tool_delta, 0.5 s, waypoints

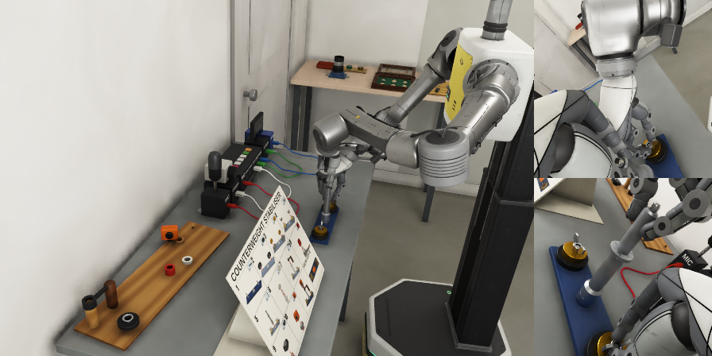R 231 833 1400, 0 100 -1, -91 -1 -42, 2, tips 16 36 134, 20 60 135, 7 48 68, -11 47 61. L 211 723 1324, -1 100 -1, -14 -1 -99, 1, tips 17 -38 134, 18 -63 135, 7 -47 71, -11 -44 63. Base. Camera 1703, 1 48 88, 100 -3 0

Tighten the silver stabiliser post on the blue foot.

R500499512501500500498t502521493i500482493m500500500r500500500 L500500500501500611499t504465483i506534482m500499496r500497497 B500500500
